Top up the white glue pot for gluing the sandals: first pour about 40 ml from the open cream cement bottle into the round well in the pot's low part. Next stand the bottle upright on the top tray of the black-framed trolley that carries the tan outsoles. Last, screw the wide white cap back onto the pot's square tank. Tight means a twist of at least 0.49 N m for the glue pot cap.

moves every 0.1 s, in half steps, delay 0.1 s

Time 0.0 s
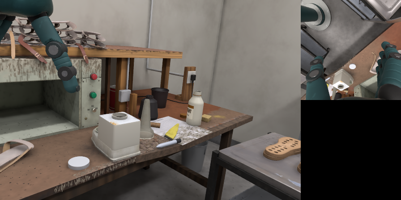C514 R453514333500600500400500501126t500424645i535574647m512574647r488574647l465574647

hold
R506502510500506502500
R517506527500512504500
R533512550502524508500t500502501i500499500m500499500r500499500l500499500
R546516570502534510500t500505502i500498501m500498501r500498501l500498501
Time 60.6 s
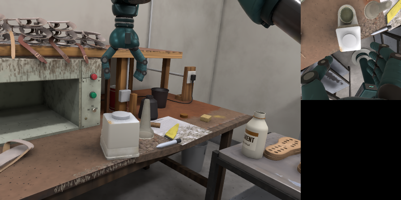C514 R480526439503600501596497529083t500448644i535549646m512549646r488549646l465549646

done
